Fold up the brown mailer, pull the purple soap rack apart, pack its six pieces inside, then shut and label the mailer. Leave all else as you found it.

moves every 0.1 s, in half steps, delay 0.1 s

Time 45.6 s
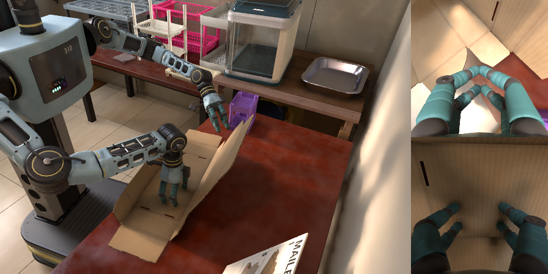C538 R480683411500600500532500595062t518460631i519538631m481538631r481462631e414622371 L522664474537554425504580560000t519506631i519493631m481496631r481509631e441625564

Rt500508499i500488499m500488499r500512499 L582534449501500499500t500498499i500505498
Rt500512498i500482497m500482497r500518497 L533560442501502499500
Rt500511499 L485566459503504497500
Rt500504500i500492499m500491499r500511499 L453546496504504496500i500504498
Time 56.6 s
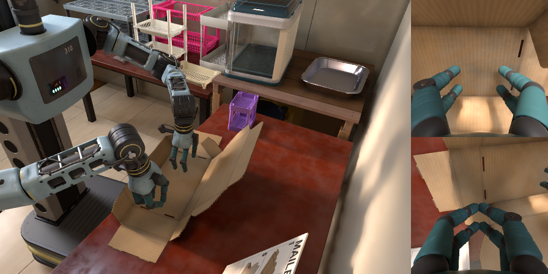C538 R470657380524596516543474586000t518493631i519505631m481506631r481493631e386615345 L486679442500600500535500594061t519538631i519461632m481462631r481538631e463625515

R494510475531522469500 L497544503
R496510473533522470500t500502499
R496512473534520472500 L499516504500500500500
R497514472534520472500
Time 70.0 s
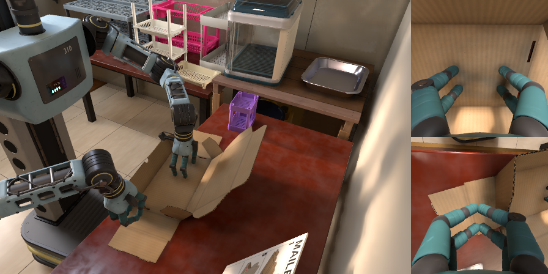C538 R454670380518596521548473583000t519492627i519503625m481505626r481494626e372619343 L486683441500600500535500594063t519538631i519459631m481463631r481538631e463626514

Rt500516490i500477483m500476482r500525482 Li500505501m500499501
Rt500510494i500485490m500483489r500517489 Li500506501
Rt500504498i500494496m500492495r500508495 Lt500499500m500498501
Rt500498502i500503502m500501501r500499501 Lt500499500i500506500r500501500
Rt500494503i500509504m500507503r500494503 Li500507500
Rm500506503
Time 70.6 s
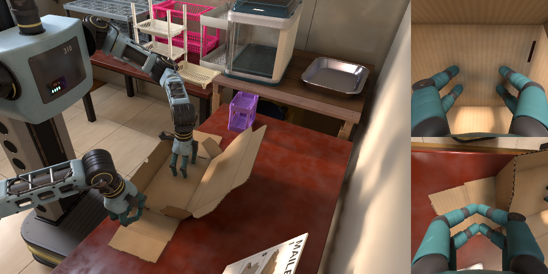C538 R454670380518596521548473583000t519490628i519504626m481506627r481492627e372619343 L486683441500600500535500594063t519539631i519460631m481463631r481537631e463626514

Rt500507497i500492496m500490495r500510495 Li500507500m500497500
Rt500521488i500472481m500472481r500528481 Li500507500
Rt500528481i500463469m500463469r500537469
Rt500520488i500473479m500471478r500529478 Li500508499m500496500
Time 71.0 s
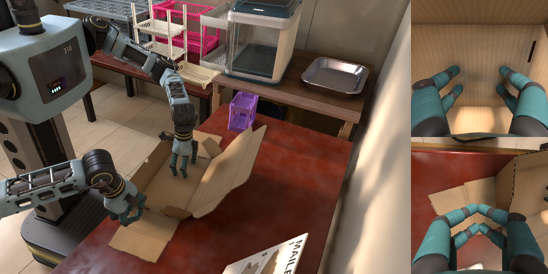C538 R454670380518596521548473583000t519492627i519503625m481505626r481494626e372619343 L486683441500600500535500594062t519539631i519460631m481463631r481538631e463626514

Rt500514493i500481487m500479486r500522486 Lt500498500
Rt500508496i500489493m500487492r500514492
Rt500501500i500497499m500495498r500505498 Li500505500
Rt500495502i500507503m500505502r500495502
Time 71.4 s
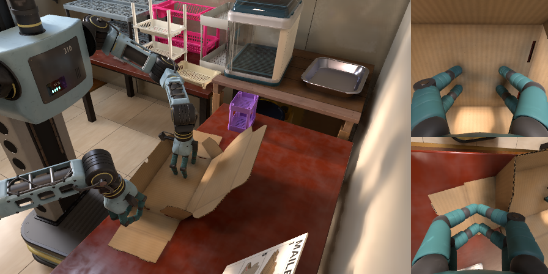C538 R454670380518596521548473583000t519492628i519502625m481505626r481494626e372619343 L486683441500600500535500594056t519538631i519466630m481462631r481537631e463626514

Rt500494503i500508504m500506503r500494503 Li500502501m500497501r500502501
Rt500496502 Li500501501
Rt500509496i500488494m500487494r500513494 Li500500501
Rt500523487i500470479m500470479r500531479 Lr500503501
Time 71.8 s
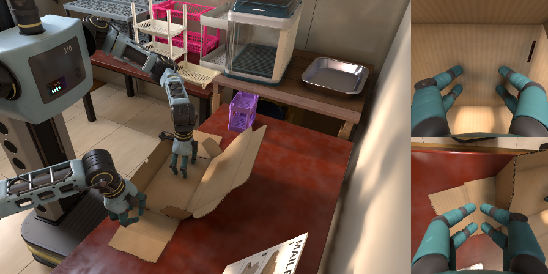C538 R454670380518596521548473583006t519487630i519509628m481509629r481489629e372619343 L486683441500600500535500594056t519538631i519466631m481462631r481537631e463626515

Rt500528481i500464469m500463468r500537469 Li500499501
Rt500521486i500472477m500470475r500531475 Lt500499501i500498501
Rt500515491i500479485m500477483r500523483 Li500497501
Rt500509495i500487492m500485490r500515490
Rt500503499i500496498m500493496r500507496 Li500496500m500497500r500504500
Rt500497502i500505502m500503501r500497501 Li500495500
Rt500495503i500508504m500506503r500494503
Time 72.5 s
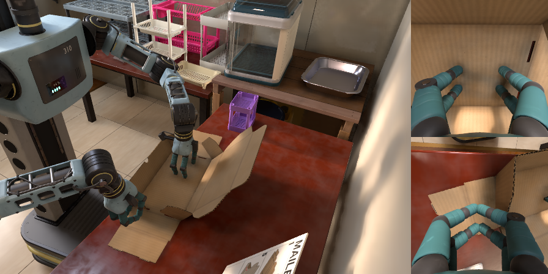C538 R454670380518596521548473583000t519491628i519503625m481505627r481493627e372619343 L486683442500600500535500594056t519538631i519465631m481462631r481537631e463626514

Rr500495502 Li500494500
Rt500505498i500494498m500493497r500507497 Lm500498500
Rt500519489i500474483m500474483r500526483 Li500495500
Rt500528481i500463468m500463468r500538469
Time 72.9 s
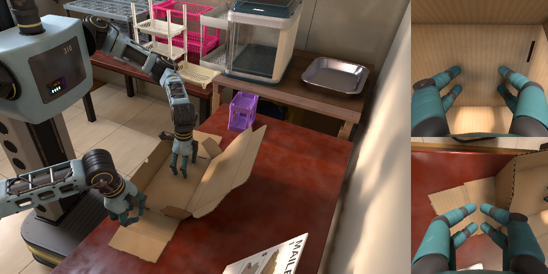C538 R454670380518596521548473583003t519489630i519508628m481508628r481490628e372619343 L486683442500600500535500594059t519537631i519462631m481461631r481540631e463626514

Rt500522485i500470474m500468473r500532474 Li500497501
R500498500t500516491i500477483m500476482r500525483 Lm500499500r500499500
R500468489t500510495i500485490m500483489r500517490 L490506499
R500426475t500505498i500492495m500490494r500510495 L479490490
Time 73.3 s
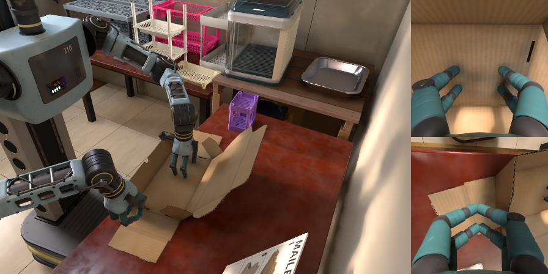C538 R454670380518596521548473583000t519493627i519502625m481504626r481494626e372619343 L486683442500600500535500594061t519537631i519461631m481461631r481540631e463626514

R497410469497508500500t500501499i500497497m500495496r500505496 L456486479t501500500
R492422475493518499500t500490502i500511502m500509501r500491501 L435486466m500501500
R486450489489530497500t500480504i500524505m500522504r500479504 L420492459t500500499i500502499r500499499
R484476499484538496500t500481504i500524506m500524505r500477505 L415498454i500503499r500499500
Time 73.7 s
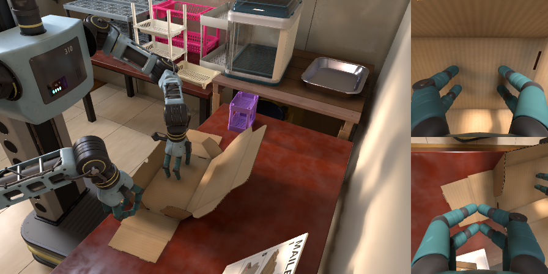C538 R453657375520596518553474581005t519487629i519508626m481509627r481490627e371614341 L479681438500600500535500594062t519537631i519459632m481461631r481539631e462627513

R484492504484542493500t500490501i500516503m500517503r500484503 L418500471500504500500r500499500
R484498507484544493500t500498500i500506501m500507501r500494501 L428500498500510500500t500501500
R483500508486546489500t500501499i500501500m500501500r500500501 L435500525500516500500
R482500510486546489500t500502500i500499500m500498500r500502500 L439500538499518501500e500504537
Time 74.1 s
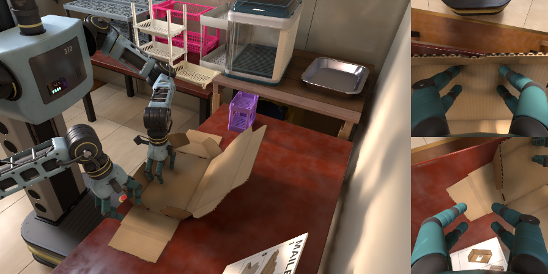C538 R451655375527596502572479566038t519473631i519527631m481528631r481472631e368612340 L464681434501600500539500592060t519538631i519462631m481461631r481538631e460630511

R480500508486546486500t500502500i500498500 L440500542500518503500
R482500507487544484500t500502500m500497500r500502500 L440500542500518503500
R482500507489544483500r500502500 L455500534501514501500
R483500508489544480500t500501500i500499500m500498500r500502500
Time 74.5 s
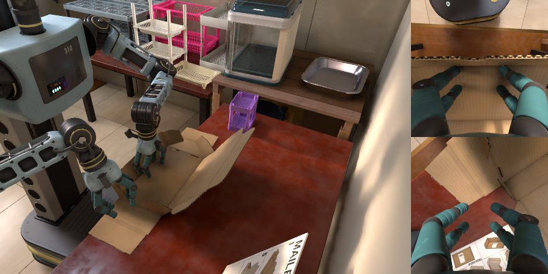C538 R448655376533594488584477549035t519475631i519525631m481526631r481474631e367613340 L456681440500600499547500588060t519538631i519462631m481461631r481538631e460630516

R487500507490544479500t500501500 L503470500
R493504507490542479500i500499500m500499500r500501500 L528430486
R501506504492542477500r500501500 L540390477e530450470
R507508504492542475500m500499500r500501500e524530513 L537372480e541422473
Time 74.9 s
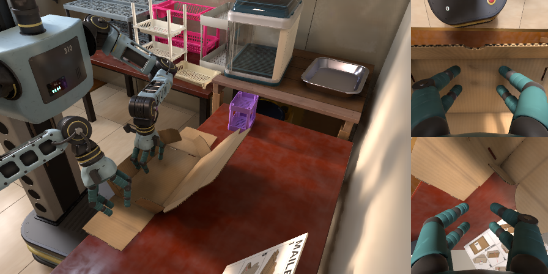C538 R446656377539588474591468528033t519476631i519524631m481524631r481475631e367615341 L456675440500600500549500587060t519538631i519462631m481461631r481538631e461629517

R511514506490538470500t500501500i500499500m500499500r500501500e520530514 L542384503e542410497
R513522507492534466500r500501500 L554410534e534420528
R507530510490526462500 L569444567
R499538513490522459500 L580468589t500498500i500502500m500503500r500498500
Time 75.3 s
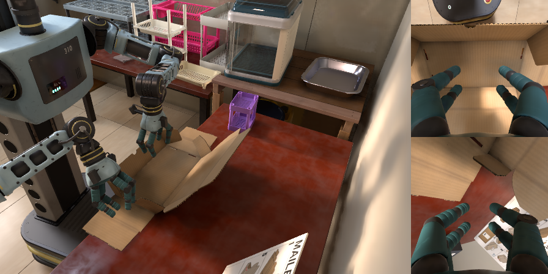C538 R449659377548578459587451509031t519477631i519524631m481524631r481476631e370622344 L466656443500600500549500587060t519538631i519462631m481461631r481538631e468614518

R483538514490518456500 L587482599t500488500i500512500m500512500r500488500
R467536515492516455500 L587488602500498497500m500512500
R456532515493514453500 L573492585497488492500t500489500i500512500m500512500r500488500
R452530517494514452500 L552496564496474484500t500494499i500509498m500509498r500491498
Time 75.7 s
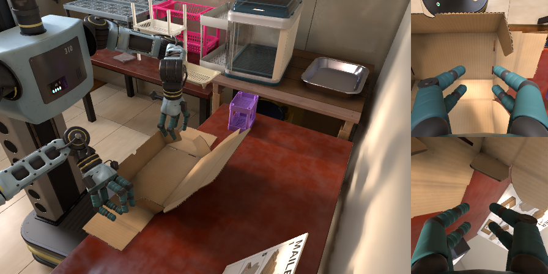C538 R446664379559564451574433504031t519477631i519523631m481523631r481477631e367626346 L479653457501600499549500587040t519528631i519471631m481471631r481529631e467611530

R450528515494512452500 L537500545492464480500t500499500i500501500m500501500r500498500
R448524513496512450500 L528502537492458477500t500493499i500510498m500510498r500489498
R438514514496508450500 L528504534489458477500t500500501i500499501m500499501r500500501
R426502517496506450500 L527504535487458479500t500493498i500510497m500511497r500489497
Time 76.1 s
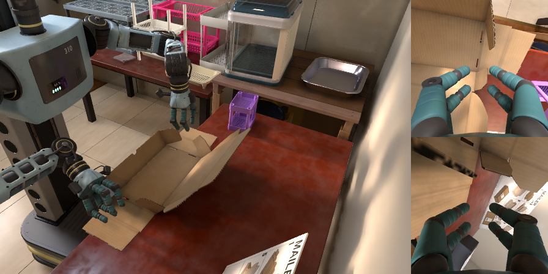C538 R437669381572541444550413500031t519477631i519523631m481523631r481477631e357630349 L487653466514599496527501596025t519521631i519480630m481480630r481519630e464611542

R407490525497500452500e452498506 L528504534485460479500t500502501i500497501m500497501r500504501
R390482534500496452500e450492504 L525502534483460477500r500504501
R382490543502492451500 L525504534482460479500
R387506548503490452500 L527502533480460480500
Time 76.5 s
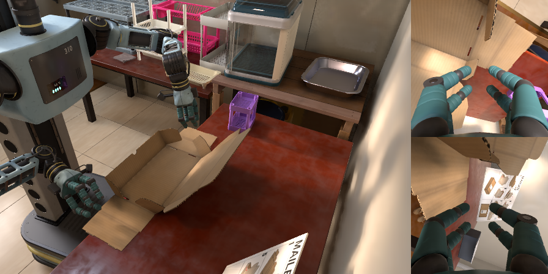C538 R423667385580523445528404501031t519477631i519523630m481523631r481477631e351630350 L491654471526596492507507600028t519522631i519479630m481479631r481521631e461611548

R405534546502490456500 L528504534479460482500
R425558538502490462500e466540542 L528504534477460480500
R456588518500494475500e470544549 L528504534476462479500
R483612500e483546548 L525504534475462480500
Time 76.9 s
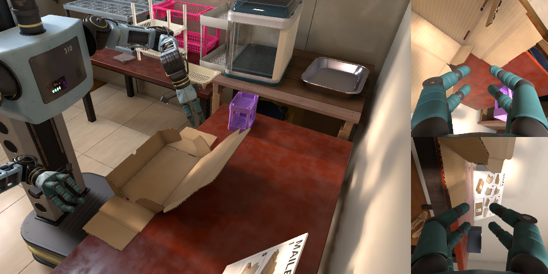C538 R407674393587501450501400500031t519477631i519523630m481523631r481477631e343635356 L497655477541590487483522596030t519523632i519477631m481477631r481523631e455611558

R499598490 L525502534473464482500
R503560492 L527504533472464483500
R501522496 L520506531470468482500
L507506530469472477500
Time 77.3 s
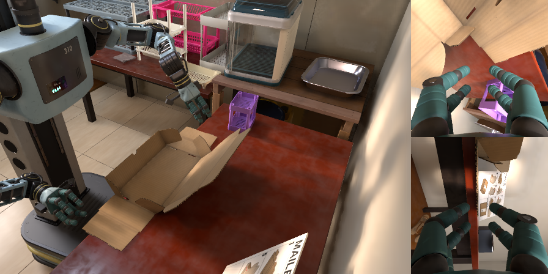C538 R407686392587499450499400500031t519477631i519523630m481523631r481477631e343640361 L501655482551584483468537587030t519523632i519477631m481477631r481523631e451610563

R499500499 L493508530468476473500
L483510528466478472500
L477512525466482472500
L476512524465484470500
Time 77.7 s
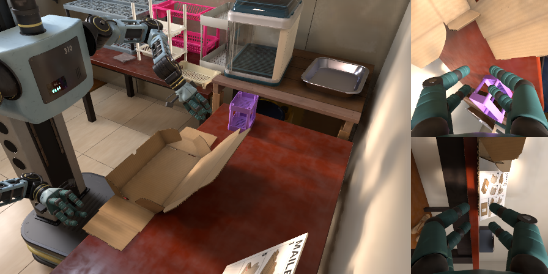C538 R407686392587500450500400500031t519477631i519523630m481523631r481477631e343640361 L501656487566571477463557573030t519523632i519477631m481477631r481523631e443607571

L474516523465486470500
L477518523463486472500
L477516523462488470500
L473512524460490472500
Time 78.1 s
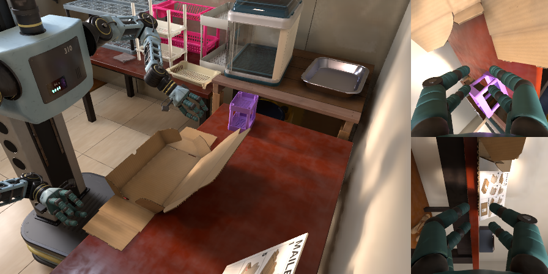C538 R407686392587500450500400500031t519477631i519523630m481523631r481477631e343640361 L498659491579554471469577556030t519523632i519477631m481477631r481523631e436604576

L467512527460492472500
L459514530459494473500
L442522538458498474500
L425530546459504476500
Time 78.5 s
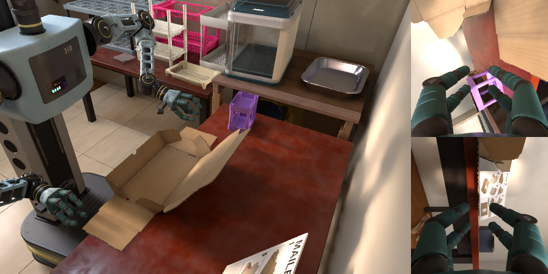C538 R407686392587500450500400500031t519477631i519523630m481523631r481477631e343640361 L493661495588533465480591535030t519523632i519477631m481477631r481523631e432603578

L409536553458510477500
L402540558458512477500
L412550551460512480500
L431564541468510482500
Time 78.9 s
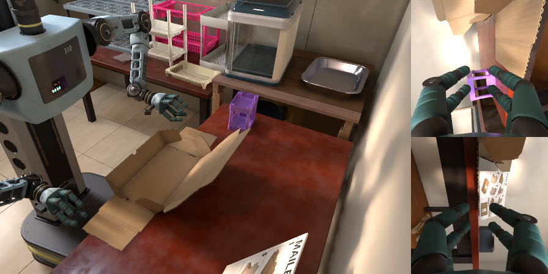C538 R407686392587500450500400500031t519477631i519523630m481523631r481477631e343640361 L478666504588512455493599513030t519523632i519477631m481477631r481523631e429603580

L463588525479506487500
L491612511487504493500e503596466
L506598503
L510560499
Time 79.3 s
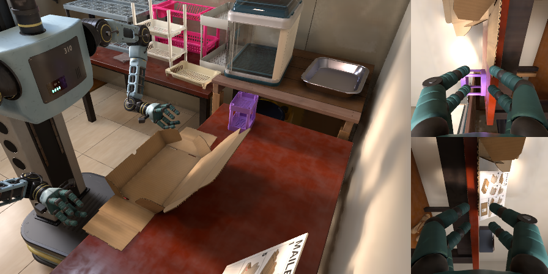C538 R407686392587500450500400500031t519477631i519523630m481523631r481477631e343640361 L472681508587499450500600500030t519523632i519477631m481477631r481523631e427615577

hold
hold
hold
hold
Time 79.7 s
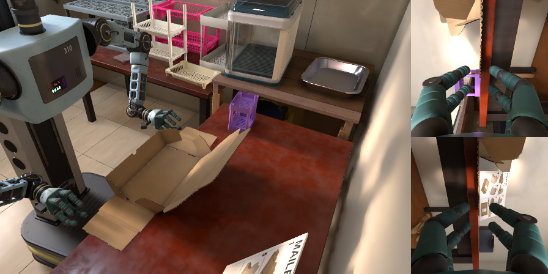C538 R407686392587500450500400500031t519477631i519523630m481523631r481477631e343640361 L473686508587499450500600499030t519523632i519477631m481477631r481523631e428621574

hold
hold
R499502499 L500498503
hold
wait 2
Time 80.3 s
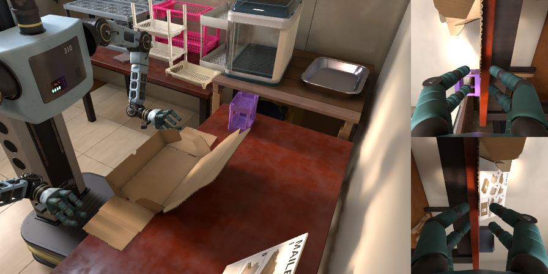C538 R407687392587500450500400500031t519477631i519523630m481523631r481477631e343640361 L473686508587500450500600500030t519523632i519477631m481477631r481523631e428621574

R514500489 L511500492
R530500479 L524500482
R544498470 L534498475
R548498469 L535498473
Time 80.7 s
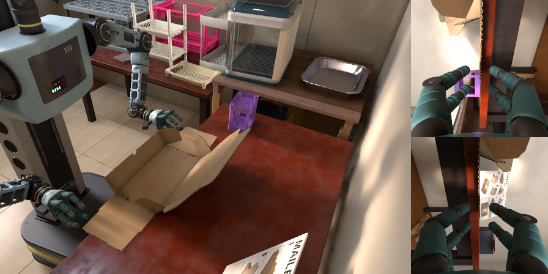C538 R411687389587500450500400500031t519477631i519523630m481523631r481477631e344639360 L476686506587500450500600500030t519523632i519477631m481477631r481523631e429622574

R547498468 L535498473
R544500470 L534500475
R530500479 L526500483
R516500490
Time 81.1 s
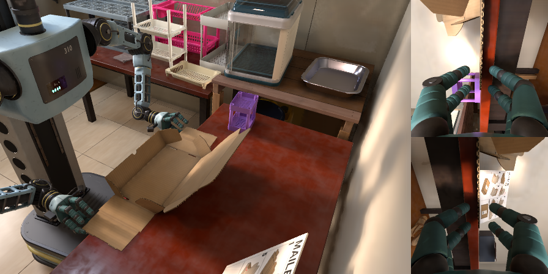C538 R418687384587500450500400500031t519477631i519523630m481523631r481477631e346638358 L481686502587500450500600500030t519523632i519477631m481477631r481523631e430623572

hold
Rt500505500i500496500m500496500r500505500 Lt500494500i500505500m500505500r500495500
hold
Rt500505500m500496500r500505500 Lt500494499m500505500r500495500
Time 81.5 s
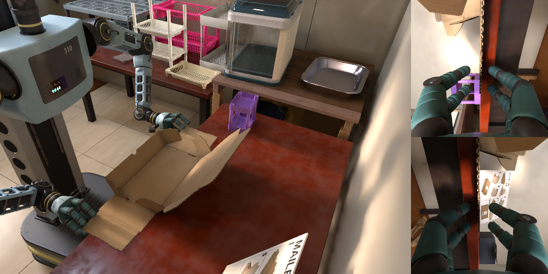C538 R419687384587500450500400500026t519479631i519522631m481522631r481479631e346638358 L482686502587500450500600500025t519520632i519479631m481479631r481521631e430623572

Rt500505500i500496500m500496500r500505500 Lt500494499i500505500m500505500r500495500
Rt500505500m500496500r500505500 Lt500494500m500505500r500495500
Rt500505500i500496500m500496500r500505500 Li500505500m500505500r500495500
Rt500505500m500496500r500505500 Lt500495500i500505500m500505500r500495500
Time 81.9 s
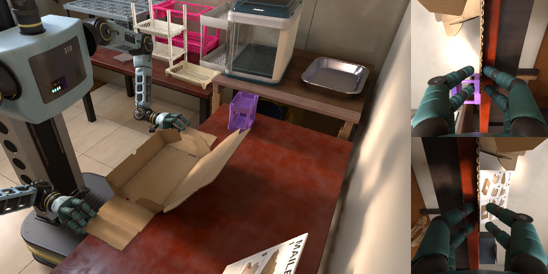C538 R419687384587500450500400500016t519486631i519517630m481517631r481485631e346638358 L482686502587500450500600500012t519513631i519484631m481485631r481515631e430623572

Rt500505500i500496500m500496500r500505500 Lt500495500i500505500m500505500r500495500
Rt500505500i500497501m500496500r500505500 Lt500495500i500505500m500505500r500495500
Rt500505500i500497501m500496500r500505500 Lt500495500i500505500m500505500r500495500
Rt500505500i500496500m500496500r500505500 Lt500499500i500505500m500505500r500495500
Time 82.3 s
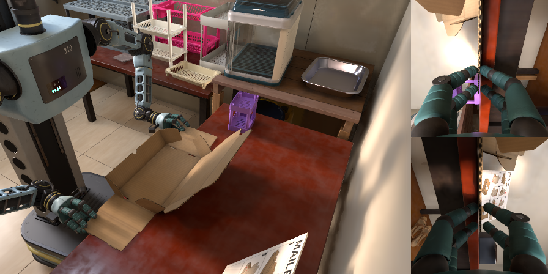C538 R419687384587500450500400500006t519492631i519514631m481513631r481490631e346638358 L482686502587500450500600500001t519507631i519490631m481490631r481509631e430623572

Ri500495500m500496500r500505500 Lt500494497i500508497m500508497r500492497
Rt500500499i500495500m500501500 Lt500482490i500525485m500525485r500476485
Rt500502499i500499499m500498499r500501499 Lt500472481i500537470m500538470r500463470
Rt500514493i500482490m500481490r500518489 Lt500470478i500540465m500541464r500460465
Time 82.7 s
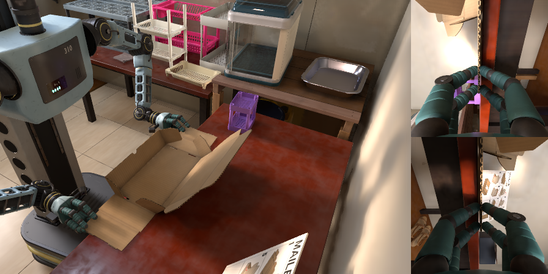C538 R419687384587500450500400500001t519494631i519511632m481511631r481494632e346638358 L482686502587500450500600500000t519506631i519493631m481493631r481506630e430623572

Rt500525485i500466477m500465477r500533475 Lr500461466
Rt500530478i500459465m500458465r500540464
Rm500459466r500539465 Lt500472480
Rt500528479
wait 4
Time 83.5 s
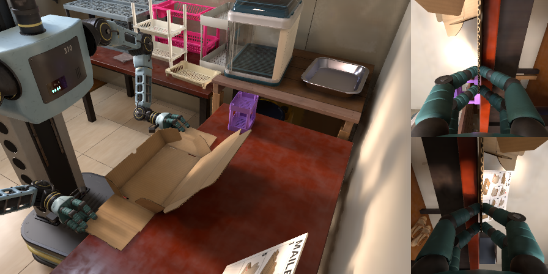C538 R419687384587500450500400500000t519497630i519509630m481508630r481496630e346638358 L482686502587500450500600500000t519505630i519493630m481493631r481505630e430623572

hold
R500498500499498501500 L499496499503500500500
R500486500487498507500 L499486499514498492500
R500474503473496515500 L497474497527498485500
R500466503462496521500 L496466496538496479500
R500462506458496522500 L494462494542496478500
